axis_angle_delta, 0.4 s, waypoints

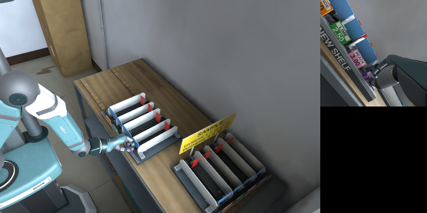R 179 491 61, 32 45 -83, -5 88 46, 0, tips 15 42 123, 24 53 126, 7 55 125. Base. Camera 686 213 948, -53 46 -72, 60 80 7

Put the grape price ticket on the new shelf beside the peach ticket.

position: 0.0 -0.3 2.0; rotation: -0.99 0.14 0.05 0.7; gripper: 1.2; thumb: 0.0 -1.0 0.0; index: 0.2 1.0 -0.1; middle: 0.0 0.7 -0.1
